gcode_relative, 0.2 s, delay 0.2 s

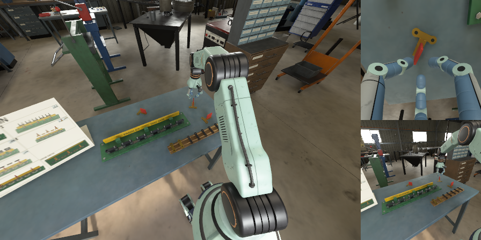R 580 -213 79, 1 0 -100, 65 76 1, 30, tips 0 -23 147, 20 11 147, -20 12 147. Base. Head -28 52. Camera 40 175 642, 54 -29 -79, -47 -88 0

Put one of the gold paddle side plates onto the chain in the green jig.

G91 G1 X-1.5 Y-0.7 Z-4.1 A0.0 B0.0 C1.9 S30.2
